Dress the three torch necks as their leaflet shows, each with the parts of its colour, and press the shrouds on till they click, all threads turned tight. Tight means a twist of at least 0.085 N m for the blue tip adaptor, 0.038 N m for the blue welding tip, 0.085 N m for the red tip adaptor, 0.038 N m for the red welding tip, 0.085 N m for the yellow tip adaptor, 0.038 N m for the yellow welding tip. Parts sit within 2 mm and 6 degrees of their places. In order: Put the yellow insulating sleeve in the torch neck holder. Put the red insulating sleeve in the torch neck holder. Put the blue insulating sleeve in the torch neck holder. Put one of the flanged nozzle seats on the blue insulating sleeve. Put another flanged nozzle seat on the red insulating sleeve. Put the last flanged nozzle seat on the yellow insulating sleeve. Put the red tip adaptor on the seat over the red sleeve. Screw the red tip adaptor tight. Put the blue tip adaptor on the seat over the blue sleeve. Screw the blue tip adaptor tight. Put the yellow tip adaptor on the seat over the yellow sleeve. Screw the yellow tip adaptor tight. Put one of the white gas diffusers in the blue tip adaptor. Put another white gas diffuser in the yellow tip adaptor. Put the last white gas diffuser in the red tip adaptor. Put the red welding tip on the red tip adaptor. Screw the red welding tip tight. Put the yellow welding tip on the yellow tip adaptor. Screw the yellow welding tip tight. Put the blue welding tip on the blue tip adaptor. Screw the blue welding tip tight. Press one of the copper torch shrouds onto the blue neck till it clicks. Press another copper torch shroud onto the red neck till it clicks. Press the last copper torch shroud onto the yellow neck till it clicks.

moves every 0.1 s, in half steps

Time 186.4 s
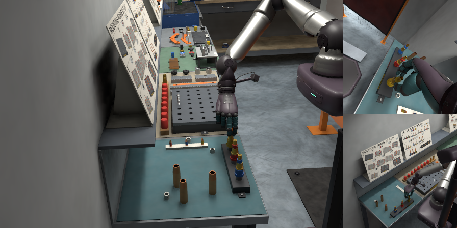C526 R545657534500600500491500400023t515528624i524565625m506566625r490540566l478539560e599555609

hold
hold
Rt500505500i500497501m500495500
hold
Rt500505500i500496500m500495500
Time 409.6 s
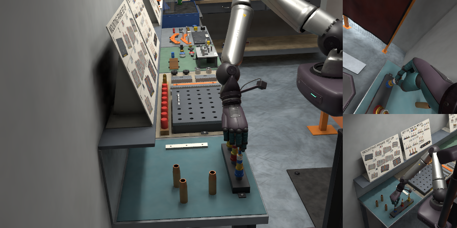C526 R546648490506600498500498400000t517543623i520552625m506544566r490541559l479540554e565535576

R503498500500500500500m500500497
Rt500509496i499489495m501500500r500500499
Rt499497499i498500498m500500505r500499502l500500503
Rt498487501i497511500m500498508r500499507l500499503
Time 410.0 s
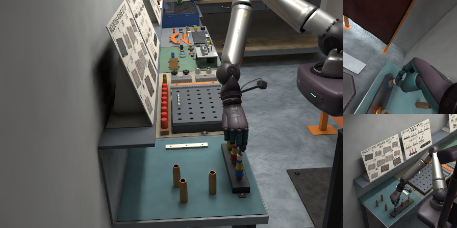C526 R547648490507600498500498400000t516541623i518552624m507543567r490541558l479540554e565535576

R500500500t499485501i498515501m500499507r500499506l500499506
Ri497516502m500501506
Ri497512501m500501502r500500502l500500504
Ri499503500m500501502r500500502
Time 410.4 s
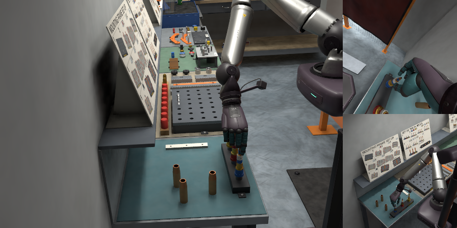C526 R546648490506600498500498400014t515527624i515569625m506543574r490540564l478539559e565535576

Ri500499500
Rr500500502
hold
hold
R503498500500494500500
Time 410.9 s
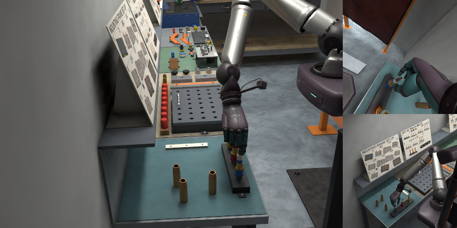C526 R546648490506600498500498400014t515527624i515568625m507543574r490540566l478539560e565535576

R501498499499474501500
R501500499499452501500
R499500499497438503500
R499500499499430501500
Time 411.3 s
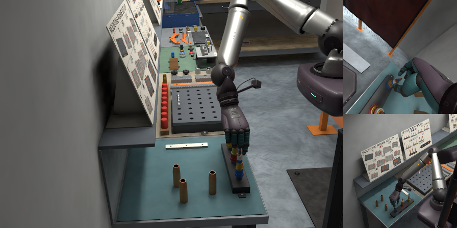C526 R546648490506600499521497402014t515527624i515568625m507543574r490540566l478539560e563540577

R499498499499428501500
R500498497499424501500
R500498497496422501500
R503500497496420501500
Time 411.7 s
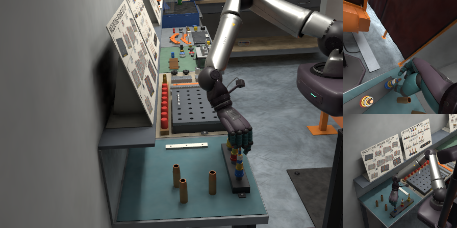C526 R546648490505600500556497417014t515527624i515568625m507543574r490540566l478539560e557546573

R503500497497422500500
R501500499499438501500
R501498499500462500500
hold
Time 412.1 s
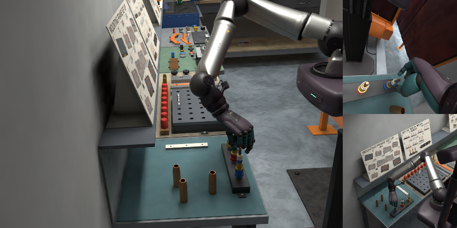C526 R546648489505600500586496448014t515527624i515568625m507543574r490540566l478539560e552551567

hold
R500500503
R500500503
hold
